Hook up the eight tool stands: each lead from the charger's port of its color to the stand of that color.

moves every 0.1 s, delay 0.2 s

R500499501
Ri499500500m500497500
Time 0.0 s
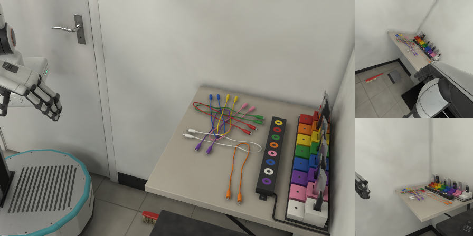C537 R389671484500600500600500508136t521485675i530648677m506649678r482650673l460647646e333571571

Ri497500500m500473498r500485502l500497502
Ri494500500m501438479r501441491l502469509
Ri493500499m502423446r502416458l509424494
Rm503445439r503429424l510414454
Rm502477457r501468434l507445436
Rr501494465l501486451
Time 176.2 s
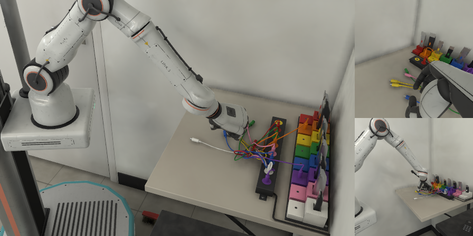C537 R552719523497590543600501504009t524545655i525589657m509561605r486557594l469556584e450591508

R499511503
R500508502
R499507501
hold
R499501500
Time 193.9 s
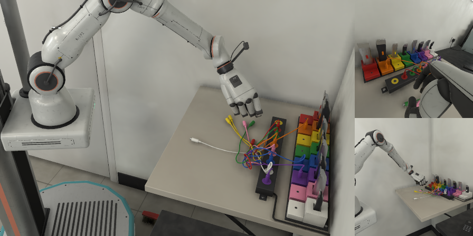C537 R580713540540591514534499406013t524542654i524591657m509562605r486557594l470556584e456597540

R499519499500495499500
R499520498501496500500
R500519499
R501515500500499499500
R501512501
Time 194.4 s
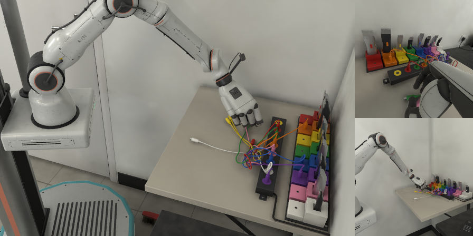C537 R580723540538591517541500409013t524542654i524591657m509562605r486557594l470556584e460601539

R500508500
R499507499
R499503499
hold
Rt500501499i500498499
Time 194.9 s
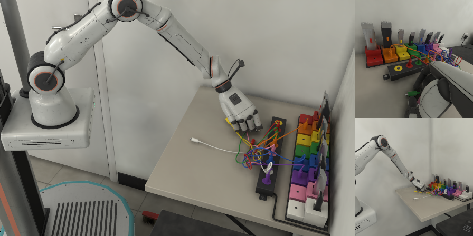C537 R581727541539590517541499409013t524542654i525590656m509562605r486557594l470556584e462603540

Rt500505499i501494498m500500496r500501496l501500497
Rt501508497i502491496r500500496
R500501499t501513496i502488495m500500495r500500496l501501496
R500501499t501512496i502489496m500500495r500500496l501501496
R499500500t500505499i500495499r500500496
R499500500500500501500t500500501i500499501m500500496r500501496l500501497
R499500500500500500500t500502500i500497500m500500496r500501496l500501497
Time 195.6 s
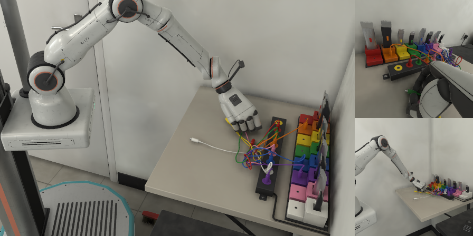C537 R581728541539590517541499409000t525552651i526581653m509562598r486557588l470557579e462604540

R499500499501500499500t500504499i501496500m500500496r500501496l500501497
Rt500506499i501494499m500500496r500501496l500501497
R499501499500500500500t500507498i501493498m500501496l500501497
Rt501509496i501492496r499501497
Rt501510495i502491495m500502498r499502498
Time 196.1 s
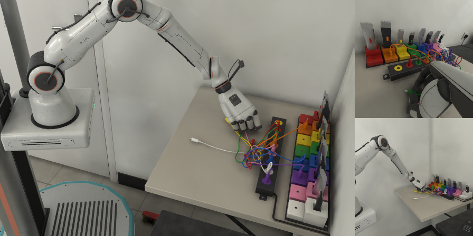C537 R581728541540590518541500409000t525552653i527580654m509562592r486558582l469559574e462603540

hold
R499501500t501513495i502489495r500502499
R500500501r500502499
R501499506500498501500
R503497512500495500500
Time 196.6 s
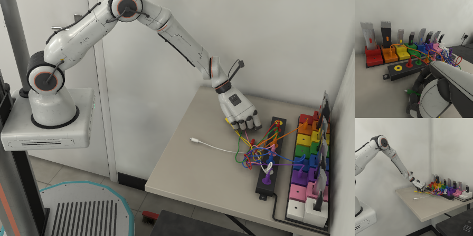C537 R581728541540590517541500409000t525553653i526580655m509564589r486560580l469559573e462604540

R503496517500492500500
R503495520500491500500t500508496i501491496m500500499l500500499
R501495523500489500500t500504498i501495498
R498496527500488499500
R494497528500488499500
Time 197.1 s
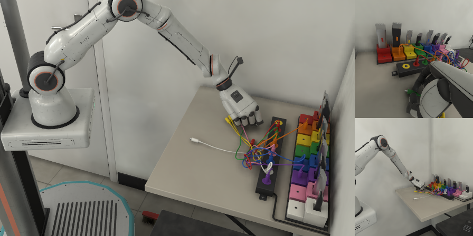C537 R582727549536591522552500415000t525553653i526580655m509564589r486561579l469559572e461603541

R491498529501489500500
R485499529501489500500
R481498528501490500500m500500501
R475498523501493500500
R471498518501495500500i501494497l501500501
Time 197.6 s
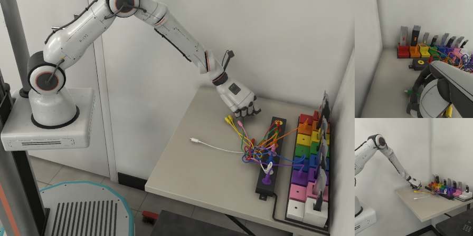C537 R576726567531591529570499429000t525553653i526580656m509564588r486561579l469559572e457600544

R468499515500496500500i501495498
R467499513t501506498i501494497
R467499511t501507497i501492496
R470499507t501509496i501491495
R472499502t502510495i502489494
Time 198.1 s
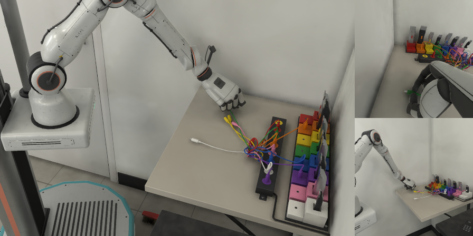C537 R559725575529590531574499433000t525553654i526580656m509564589r486561579l469559572e449593547

R474499499t502511495i503488494
R477498497t502512494i503487493
R481499496t502513494i503486493
R489499498
R496499499
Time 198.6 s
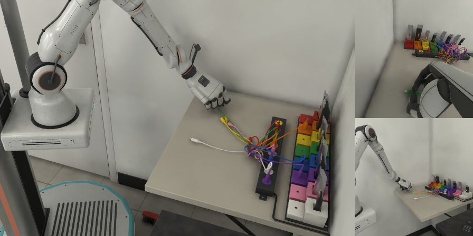C537 R546725575529590531574499433000t525553654i528580656m509564589r486561579l469559572e442588546

Rt501511495i500488493
Rt501507497i499492496m500500499l500500499
Rt501505498i499494497
hold
R499499500l501500500
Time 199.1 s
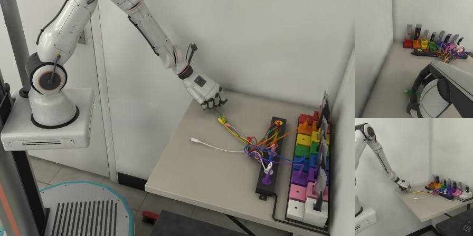C537 R546725575529591531574499433000t525553654i527580656m509564589r486561579l469559572e442587546

hold
hold
hold
R503497501
R508495502
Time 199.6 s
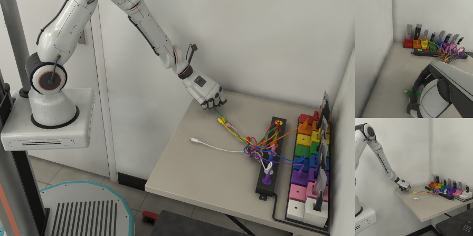C537 R546725575529591531574500433000t525553654i526580656m509564588r486561579l469559572e442587546

R512493502
R515492502
R517494502
R519496502
R520497502
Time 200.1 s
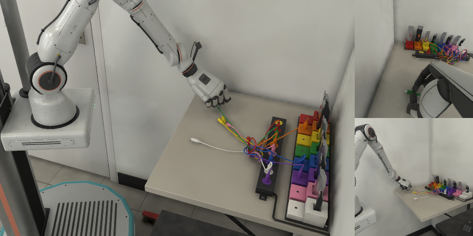C537 R553722577529591531574500433000t525553654i526580656m509564588r486561579l469559572e444589546

R521497500m500500501
R520501496
R518503492
R512507489t501507497i501492496l500500501
R508508488t501509496i501491495
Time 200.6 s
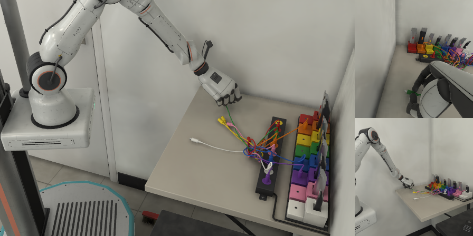C537 R563723577528591531574500433000t525553654i526579656m509564589r486561579l469559572e450594547

R503509490t501510495i502490494
R501507491t501506497i501494496m500500499l501500500
R499504494i501494497
hold
Rt500506498
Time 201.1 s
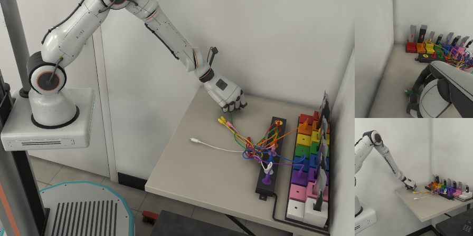C537 R566727572529591531574500433000t525552654i526579656m509564589r486561579l468559572e453596545

Rm500500501
R500499499
R503499499t501507497i502493496
R508498498500501500500t500506498i501494497
R512497497501503500500
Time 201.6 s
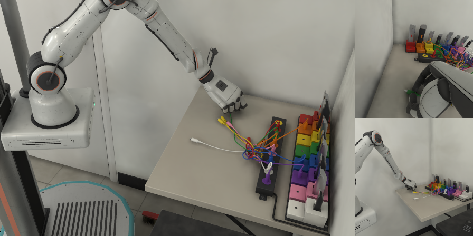C537 R567727572529591531574499433000t525552654i526579656m509564589r486561579l469559572e453596545

R514496497501503500500
R514497495500503500500
R515498494499504499500
R515499493500504499500
R513500493500503500500
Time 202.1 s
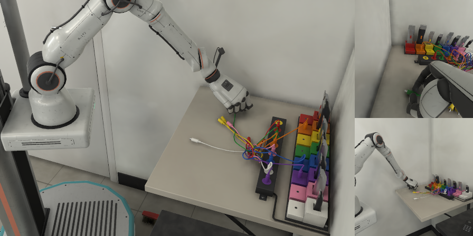C537 R574727570530591530571500429000t525553655i526579656m509564589r486561579l469559572e457600546

R510501492500503500500
R508501493
R504500496500501499500
hold
Rt501507497i501493496
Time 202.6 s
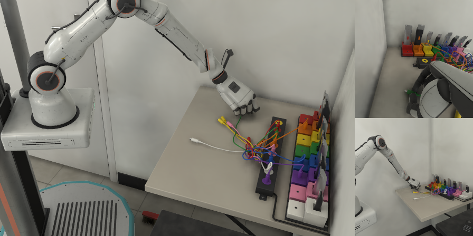C537 R580727567532591529567500426000t525553654i526579656m509564589r486561579l469559572e460603545

Rt501509496i502491495
Rt501507497i501493496
R499500500501500501500t500502499i500498499
Rt500499500i500501500
Rt500498500
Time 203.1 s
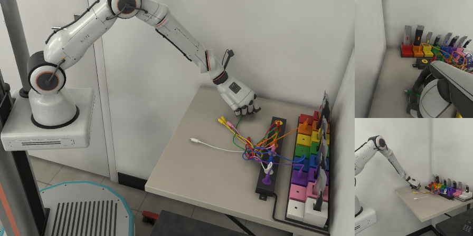C537 R580727567532590529567500426000t525553654i526579656m509564589r486561579l469559572e460603545

R499499499500500499500t500498500i500502500
R499496499t500497500i500503500
R499492500t500494500i499507500m500499502r500499502l500499502
R500485500i499507500m500499508r500500505
R500479499m500499508r500497508l501497507
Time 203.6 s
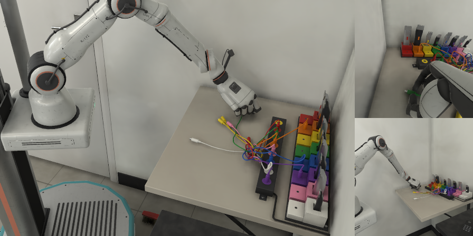C537 R580726567532590529567500426004t525549654i526584656m509564590r486561580l469559572e459602545

R499473499m500500509r500498505l501499504
R499470499499499500500m500499508r500496506l501498508
R500471498499497500500m500500503r500498507
R501474495499494499500m499500503r500499506l501499506
R501480492499488498500m499500503r500500503
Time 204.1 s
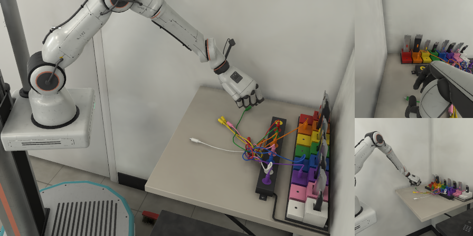C537 R580712566532590529568499427009t525545654i525589656m509562602r486557590l469556582e454596543

R501487489498483497500m500500503
R501493487498481497500m500500502r500500501
R500495487498480498500i500499500m500500501
R497498487498480498500
R496497487498480497500
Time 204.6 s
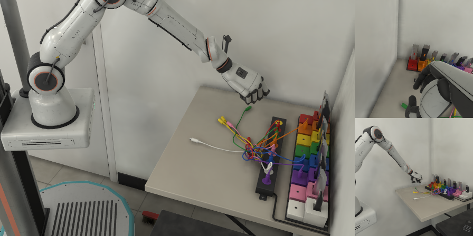C537 R581706562526591533587494451009t525545654i525589656m509562605r486557594l470555585e451592535

R495498487499481499500
R494498488500482499500
R492500487500482500500
R491499486499481501500
R490499485499480501500
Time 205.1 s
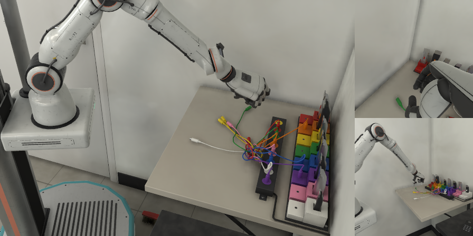C537 R578706556515591538598490485009t525545654i525589656m509562605r486557594l470555585e451591527

R488500485500480501500
R486500483501480502500
R485500483501481503500
R484500482501481504500
R482500481501481504500
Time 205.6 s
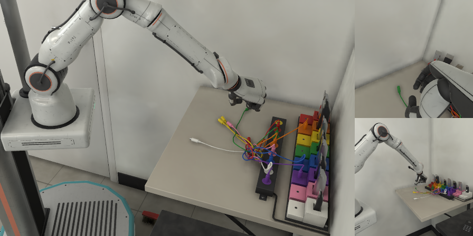C537 R570706546496592539597493525009t525545654i525589656m509562605r486557594l470555585e454594518

R482500481501483505500
R484499483501485505500
R487500487501489504500
R491500490501493503500
R494500494500496503500
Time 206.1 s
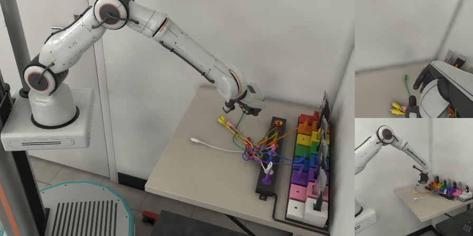C537 R561706538481591537587498548009t525545654i525589656m509562605r486557594l470555585e458598511

R497499498500498502500
hold
hold
hold
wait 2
R500500500
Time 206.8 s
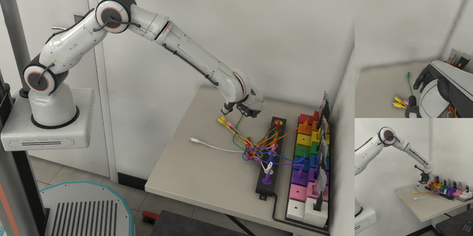C537 R560706537477590536586501552009t525545654i525589656m509562605r486557594l470555585e459600510

hold
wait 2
R499506501500500499500
R499514502
R499519503
R499519503
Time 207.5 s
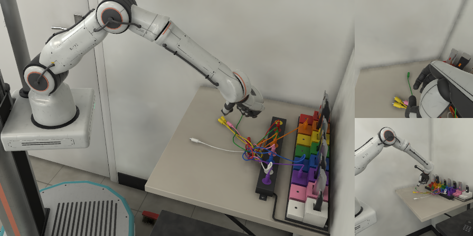C537 R560708537478591536585500552009t525545654i525589656m509562605r486557594l470555585e460601510

R499519501
R499519501500499499500
R499519500
R499519500
R499515501
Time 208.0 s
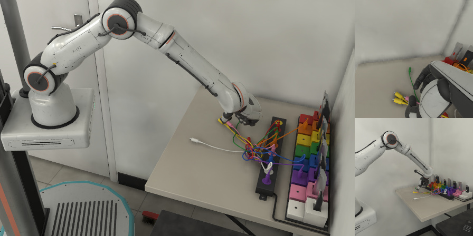C537 R560719538478591536585500553009t525545654i525589656m509562605r486557594l470555585e464606510

R498512501
R498509501
R499506500
R499504500
Rt499500500
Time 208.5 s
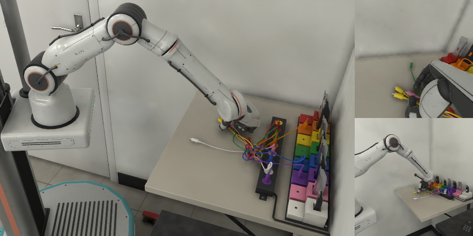C537 R560727539478591536585500553009t525545654i525589656m509562605r486557594l470555585e467609509

Rt499500501
Rt498500501
Rt498502501i500498500
Rt499504501i500496501
R499502500i500496500
Rt499503500i500495500
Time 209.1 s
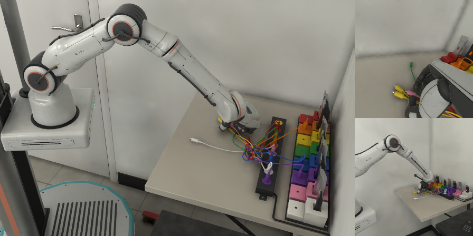C537 R560727538478591536585500553008t525546654i525588656m509562605r486557594l470555585e467609509

R499502501499500499500t499498501i501494500
hold
R499502501500500500500t499497501i501495500
R498502500501500501500i501494500
hold
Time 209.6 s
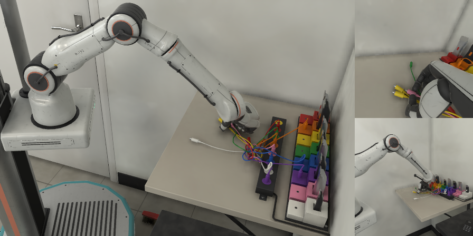C537 R560727539479591535585500553002t526547654i526580657m509562605r486557594l470555585e466609510

Rt499500501i500499499
Rt499506499i500494496m500500498r500501498l500500498
Rt500512496i502489493m500500495r500500496l501500496
Rt501516495i503485492r500500496
R499501500501500500500m500500495r500500496l501501496
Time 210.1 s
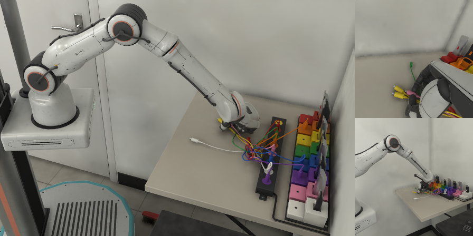C537 R560727538478591536585500552000t526548653i526577656m509562604r486557593l470556584e467609509

Rm500500496r500500496l501501496
R499502501500500500500t501515494i499486492m500500496r500500496
Rm500500496r500501496l500501497
Rm500500496r500501496l500501497
Ri503486492m500500496r499501496l500501497
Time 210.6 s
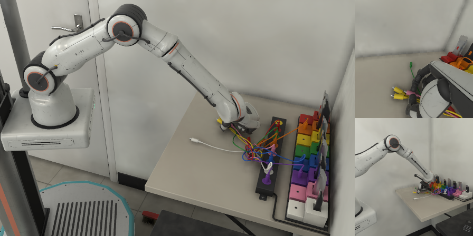C537 R560727538478591536585500552000t525550654i528576657m509562596r486557586l470557578e467609509

Rm500500496r499501496l500501497
hold
Rt501516493i498485491m500501497r500502498l500501498
hold
hold
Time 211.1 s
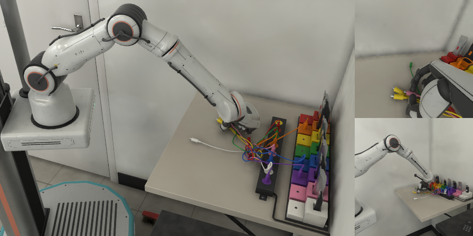C537 R560727538478591536585500552000t525549654i533576658m509562591r486558581l469558573e467609509

Rm500501500r499502499
R499502500
R500499501500501500500
R502496502500502500500
R504494503500504500500
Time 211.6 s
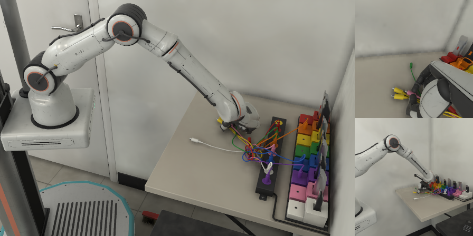C537 R560727539478591536585500552000t525550654i526576657m509564589r485561580l469559572e466609510

R505493503500505499500t502512495i503488494m500501499r500501499l500501500
R506493502500506499500t501508497i501492496
R507494501500507500500i501492496
R507496501500508500500
R505498501500507500500m500500501
